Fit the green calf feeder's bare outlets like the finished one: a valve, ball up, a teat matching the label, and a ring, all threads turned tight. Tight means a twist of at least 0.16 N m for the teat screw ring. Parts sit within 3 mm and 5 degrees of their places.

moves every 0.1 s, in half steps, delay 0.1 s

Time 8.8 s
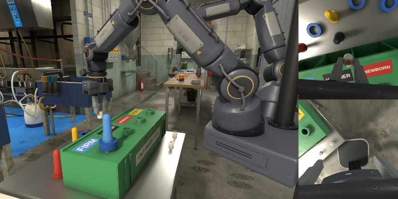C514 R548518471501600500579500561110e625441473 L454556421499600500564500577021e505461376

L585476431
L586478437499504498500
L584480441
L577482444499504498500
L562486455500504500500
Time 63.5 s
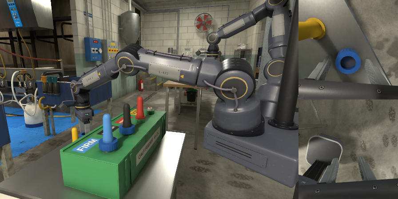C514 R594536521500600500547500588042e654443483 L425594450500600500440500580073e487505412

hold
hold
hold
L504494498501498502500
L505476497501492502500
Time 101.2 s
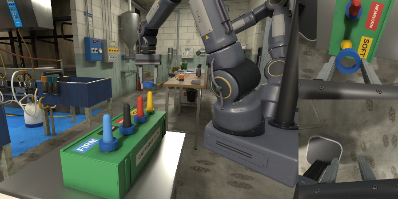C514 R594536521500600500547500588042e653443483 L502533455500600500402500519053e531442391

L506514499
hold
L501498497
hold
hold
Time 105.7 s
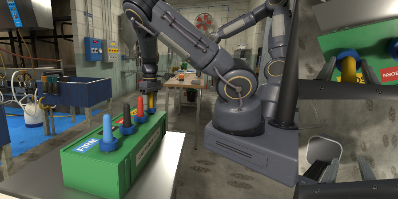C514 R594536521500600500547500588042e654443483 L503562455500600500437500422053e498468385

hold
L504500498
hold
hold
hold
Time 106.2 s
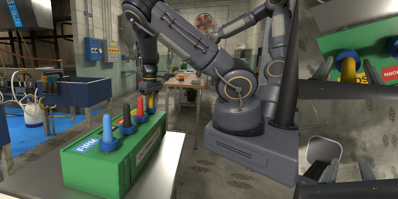C514 R594536521500600500547500588042e654443483 L503562455500600500436500423065e498469385

L500498500500456500500
L500498500500410500500
L502498499500388500500
L504498498500386500500e517478511
L502498499498384501500
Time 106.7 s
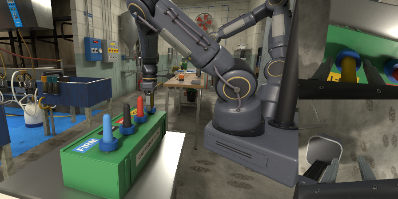C514 R594536521500600500547500588042e654443483 L503562455501600500491500400065e501465387

L499498498498388501500
L501498497500386500500
L502498499500388500500
L502498499498386501500e516486512
L502498499498386501500
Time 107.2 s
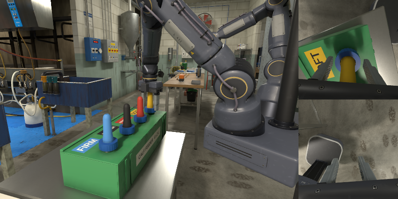C514 R594536521500600500547500588042e653443483 L503562455501600500580500440065e506459390

L502498499500386500500
L502498499500388500500
L501498497500386500500
L502498499500388500500
L502498499500388500500
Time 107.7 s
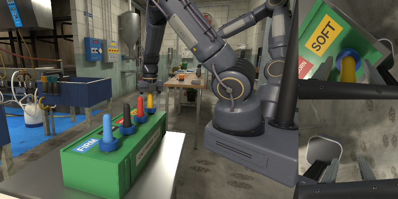C514 R594536521500600500547500588042e654443483 L503562455500600500594500535065e511455393

L502498499500386500500e512492514
L501498497499386498500
L501500497499386498500
L500498500500386500500
L502498499498386501500
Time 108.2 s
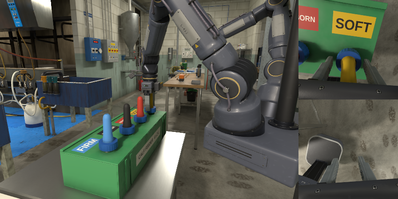C514 R594536521500600500547500588042e653443483 L503562455501600500519500598065e515452397

L502498499498386501500
L502500499500394500500
L502498499500430500500
hold
L501498497500496500500
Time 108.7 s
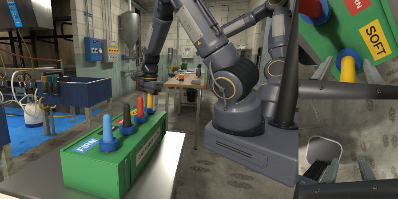C514 R594536521500600500547500588042e653443483 L503562455500600500442500581065e520449401

L501500497500500500479
hold
hold
hold
hold
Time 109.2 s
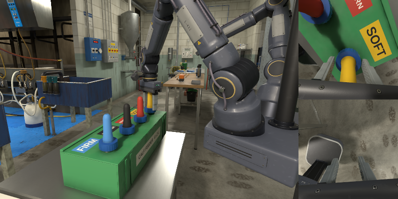C514 R594536521500600500547500588042e653443483 L503562455500600500441501581054e520449401

hold
L502498499500508500500
L502498499500546500500e485508490
L502500499503590501500
L502500499502612499500
L502500499502616499500
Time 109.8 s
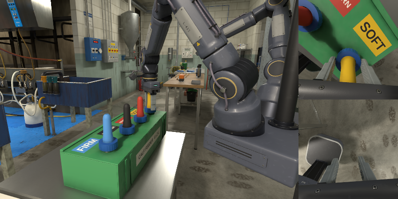C514 R594536521500600500547500588042e654443483 L503562455500600500469500595054e518451399

L502500499502618499500
L502500499503620501500
L502500499502620499500
L502500499502616499500
L502500499502616499500e474518482
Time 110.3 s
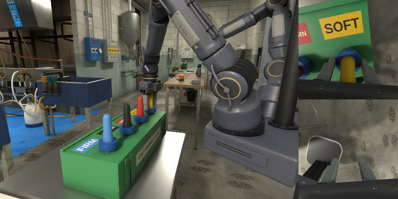C514 R594536521500600500547500588042e654443483 L503562455500600499567501574054e514453396

L502500499502618499500
L502500499501616497500
L502500499501620497500
L502500499501616497500
L502500499501616497500
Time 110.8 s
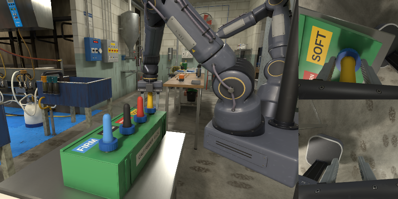C514 R594536521500600500547500588042e654443483 L503562455499600500598501480053e509457392

L501500497501616497500e475524484
L501500497499620498500
L501500497500620500500
L501500497500618500500e475526488
L501500497500618500500
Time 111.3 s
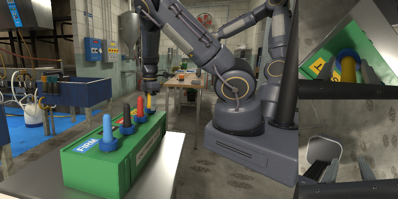C514 R594536521500600500547500588042e654443483 L503562455500600500532500405053e503462388

L501500497500618500500
L502500499500618500500
L502500499500618500500e477530487
L501500497502618499500
L501500497502614499500
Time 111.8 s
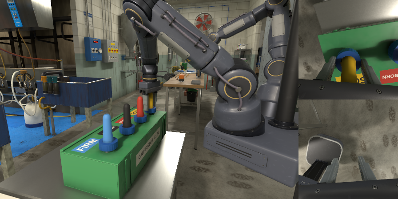C514 R594536521500600500547500588042e654443483 L503563455500600500435500424053e498469385

L502500499502588499500
L504500498502558499512
L504500498502530499500
hold
hold
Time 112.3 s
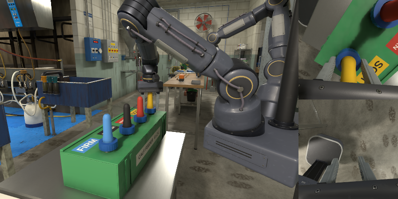C514 R594536521500600500547500588042e654443483 L503563455500600500402500482053e495473383

hold
hold
hold
hold
L501500497500456500500e503496505
L499498498498414501500
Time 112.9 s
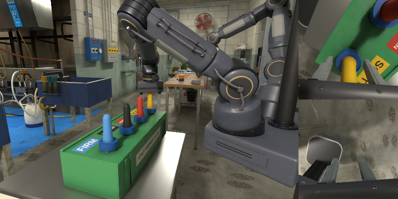C514 R594536521500600500547500588042e654443483 L503563455501600500401501483066e495473383

L502498499498392501500
L503498501500390500500
L502498499500390500500e516480509
L501498497500390500500
L502500499498390501500
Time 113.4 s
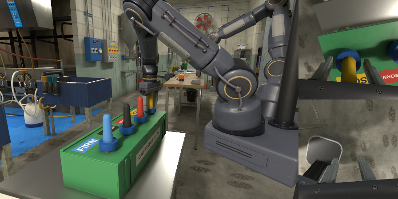C514 R594536521500600500547500588042e653443483 L503563455501600500450500413066e499468385

L502500499498390501500
L500498500500390500500
L501498497500392500500e515484510
L502498499500388500500
L502498499500390500500
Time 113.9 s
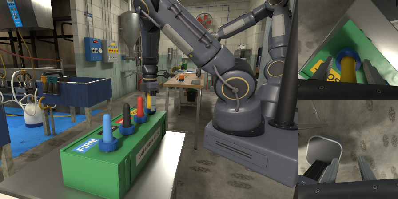C514 R594536521500600500547500588042e654443483 L503563455500600500544500410066e504462388

L502498499500390500500
L502498499498392501500
L502498499498392501500
L502498499500388500500e514488513
L502498499500390500500
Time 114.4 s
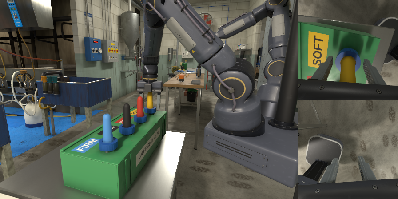C514 R594536521500600500547500588042e654443483 L503563455500600500599500486066e509457392

L501498497500392500500
L502498499500392500500
L502500499500392500500
L502500499500390500500
L501498497500390500500e513492511
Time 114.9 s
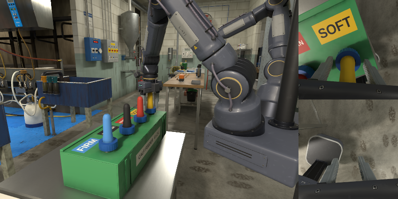C514 R594536521500600500547500588042e653443483 L503563455500600500567500574066e514453396

L502498499500390500500
L502498499500390500500
L500498500500390500500
L502498499500390500500
L501498497500388500500
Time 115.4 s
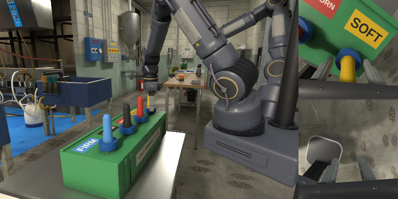C514 R594536521500600500547500588042e653443483 L503562455500600500477500597066e518451399

L501498497500396500500
L501498497500432500500
hold
L502500499
L502500499500502500479
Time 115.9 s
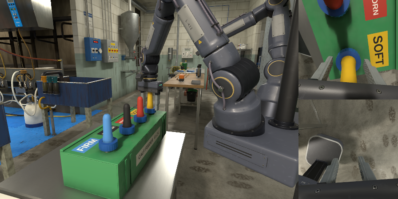C514 R594536521500600500547500588042e653443483 L503562455500600500420500560066e522449402

hold
L502498499500500500500
hold
L502498499500508500500
L502498499500546500500e485508490
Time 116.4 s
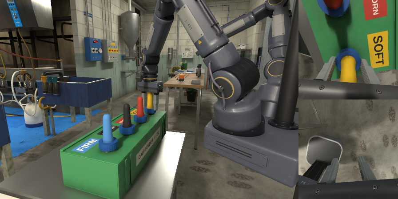C514 R594536521500600500547500588042e654443483 L503562455500600500420500560053e522449402

L502498499500588500500
L502498499502612499500
L502498499502616499500
L502498499502616499500
L502498499500616500500
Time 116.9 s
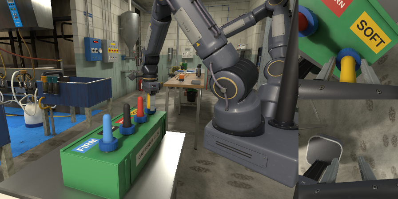C514 R594536521500600500547500588042e654443483 L503563455501600500480500598053e518451399

L502498499503616501500
L502498499503616501500
L502498499502616499500e475518484
L502498499502618499500
L502498499502616499500
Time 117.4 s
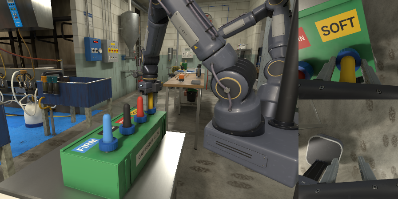C514 R594536521500600500547500588042e654443483 L503563455500600500574500567053e513454395

L502498499502618499500
L502500499502616499500
L502500499502616499500e475520484
L502500499502618499500
L502500499500618500500
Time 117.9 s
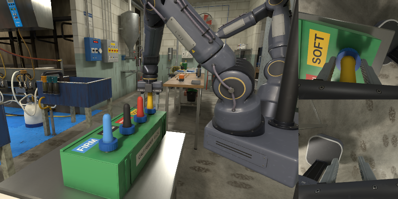C514 R594536521500600500547500588042e654443483 L503563455500600500596500471053e508458391

L502500499500616500500
L502500499500616500500
L502500499502616499500e476528486
L504500498502616499500
L504502498500618500500
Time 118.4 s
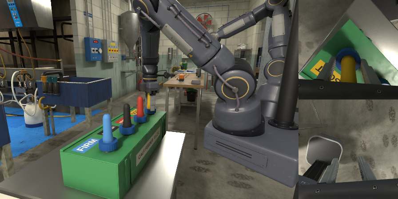C514 R594536521500600500547500588042e653443483 L503563455500600500524500403053e503463388

L504502498500618500500
L504502498502618499500e475530488
L504502498502612499500
L504502498502590499490
L503502496502560499500
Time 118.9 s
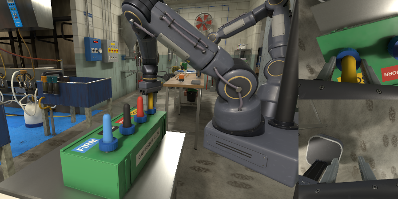C514 R594536521500600500547500588042e653443483 L503563455500600500430500429052e497469385

L503502496500530500500
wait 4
L502502499500506500518
hold
hold
hold
